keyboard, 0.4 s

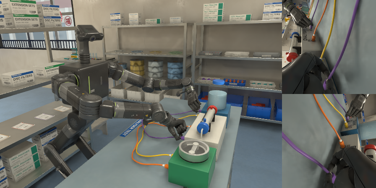R 190 563 977, 46 85 -25, 48 0 88, 0, tips 19 38 106, 20 52 107, 6 45 64, -10 42 57, -22 42 52. L 367 560 1318, 57 77 -30, 47 0 88, 0, tips 18 -36 106, 19 -53 108, 7 -45 63, -10 -43 56, -22 -42 51. Base. Camera 590, -1 31 95, 100 3 0

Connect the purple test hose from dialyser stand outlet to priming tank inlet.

R> thumb 0 5 -2 index 1 -3 -2 middle 0 0 -1 ring 0 1 -1 little 1 0 -1 L> d1 f1 thumb 1 -3 -2 index 1 3 -2
